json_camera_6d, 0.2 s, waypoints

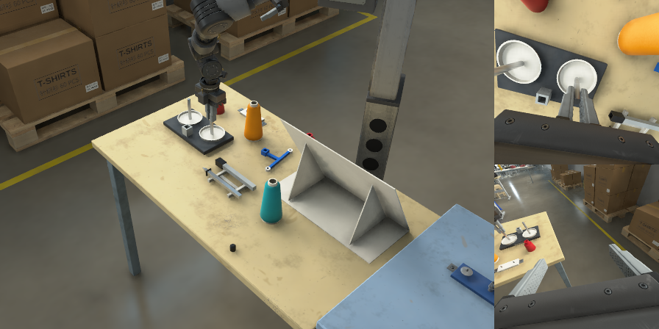R 43 -639 2266, -84 54 1, -41 -66 63, 110. L -127 -169 1940, -1 77 64, 72 45 -53, 11. Camera 1211, 1 -77 -64
{"right": {"position": [0.043, -0.639, 2.266], "rotation": [-0.341, -0.525, -0.780, -0.415, -0.660, 0.626], "gripper": 0.110}, "left": {"position": [-0.127, -0.169, 1.940], "rotation": [0.697, -0.455, 0.554, 0.717, 0.453, -0.530], "gripper": 0.011}}

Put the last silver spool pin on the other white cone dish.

{"right": {"position": [0.043, -0.639, 2.266], "rotation": [-0.342, -0.525, -0.780, -0.415, -0.660, 0.626], "gripper": 0.110}, "left": {"position": [-0.127, -0.168, 1.941], "rotation": [0.697, -0.455, 0.554, 0.717, 0.453, -0.530], "gripper": 0.026}}
